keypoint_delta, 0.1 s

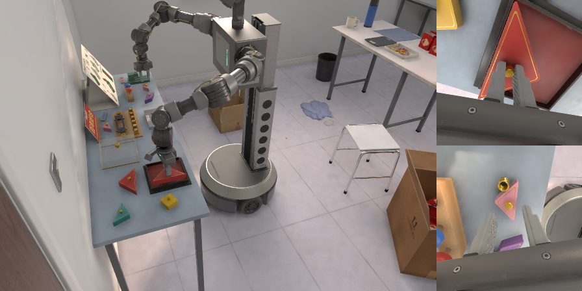R -477 1016 1939, 0 100 0, 83 0 56, 37. L -226 1020 1068, -1 100 0, -50 -1 87, 12. Base. Camera 1096, 0 63 78, 100 0 0

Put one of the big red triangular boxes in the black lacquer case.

R500500500 L501506500505500490493500511
